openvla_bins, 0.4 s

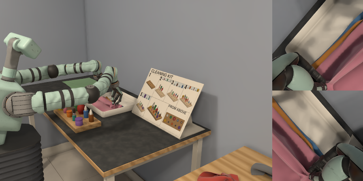R -135 78 1676, -30 95 9, 76 18 62, 0, tips 11 32 104, 19 38 104, 3 42 105. L -239 28 1827, -30 95 10, -76 -18 -62, 0, tips 11 -30 104, 15 -38 104, 4 -38 103. Base. Camera 1461, 0 -95 -32

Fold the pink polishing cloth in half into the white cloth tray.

134 141 137 138 132 116 0 128 128 128 128 128 128 128 128 128 135 141 137 137 132 114 0 128 128 128 128 128 128 128 128 128 128 128 128
